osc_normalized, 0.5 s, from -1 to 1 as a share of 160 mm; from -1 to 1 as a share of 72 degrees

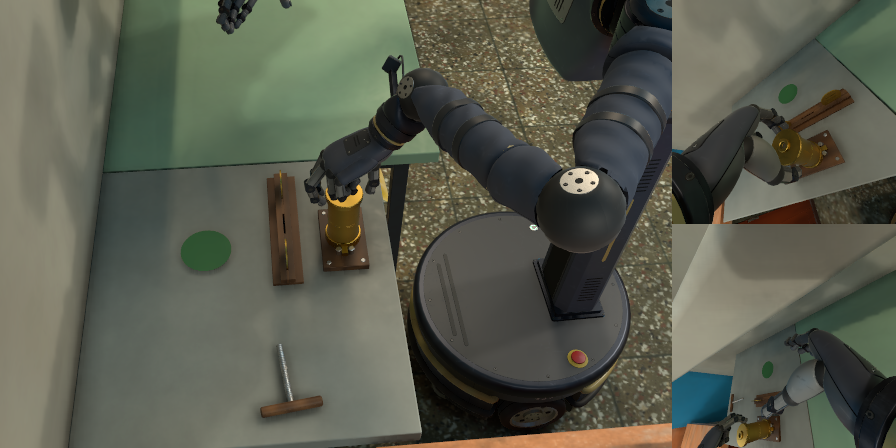R 600 -81 254, 7 96 -29, 91 -18 -38, 96, tips 15 -12 123, 21 106 124, 4 106 125, -13 107 122, -28 104 102. L 479 216 125, -1 1 -100, -100 -8 1, 63, tips 15 -7 124, 24 -85 125, 6 -86 125, -10 -40 66, -22 -39 59. Camera 593 1014 1057, -8 -62 -78, -99 11 1

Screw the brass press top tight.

[0.000, 0.000, 0.000, 0.000, 0.000, 0.000, -1.00, 0.000, 0.000, 0.000, 0.000, 0.000, 0.000, 0.000, 0.000, 0.000, 0.000, 0.000, 0.000, 0.000, 0.000, 0.000, -0.003, 0.014, 0.004, -0.007, -0.017, 0.609, -0.32, 0.000, 0.000, 0.000, 0.000, 0.000, 0.000, 0.000, 0.000, 0.000, 0.000, 0.000, 0.000, 0.000, 0.000, 0.000]
